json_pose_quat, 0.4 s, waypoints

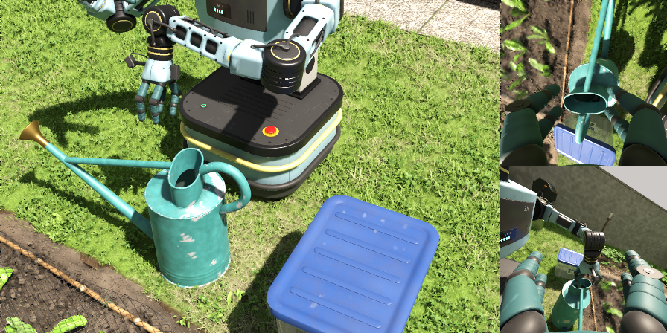R 338 -204 677, 5 100 -7, 90 -2 43, 112, tips 19 -66 131, 19 66 131, -19 66 131, -19 -66 131. L 458 5 464, 34 8 -94, -92 -19 -35, 66, tips 19 41 131, 19 -41 131, -19 -41 131, -19 41 131. Camera 1301 871 1310, -62 -44 -65, -56 83 -3
{"right": {"position": [0.338, -0.204, 0.677], "rotation": [0.350, -0.406, -0.608, -0.585], "gripper": 0.112, "thumb": [0.019, -0.066, 0.131], "index": [0.019, 0.066, 0.131], "middle": [-0.019, 0.066, 0.131], "ring": [-0.019, -0.066, 0.131]}, "left": {"position": [0.458, 0.005, 0.464], "rotation": [0.142, -0.764, 0.621, -0.108], "gripper": 0.066, "thumb": [0.019, 0.041, 0.131], "index": [0.019, -0.041, 0.131], "middle": [-0.019, -0.041, 0.131], "ring": [-0.019, 0.041, 0.131]}}

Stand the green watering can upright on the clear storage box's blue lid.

{"right": {"rotation": [0.349, -0.406, -0.608, -0.586]}, "left": {"position": [0.471, -0.021, 0.398], "rotation": [0.215, -0.711, 0.670, 0.005]}}
